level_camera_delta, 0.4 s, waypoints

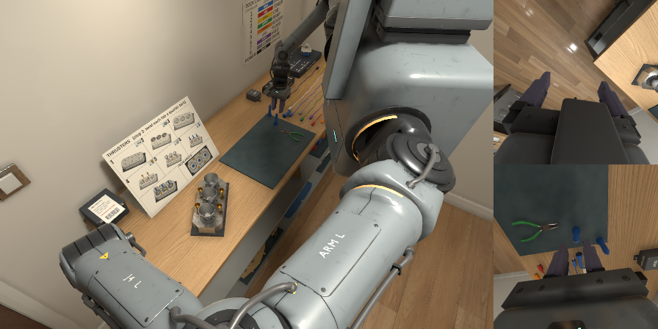R 155 841 1131, 0 100 0, -82 0 57, 30. L -220 682 171, 0 100 0, 7 0 100, 94. Base. Camera 951, 0 74 67, 100 0 0

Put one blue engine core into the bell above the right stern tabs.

R499520500 L500500500 B500500500
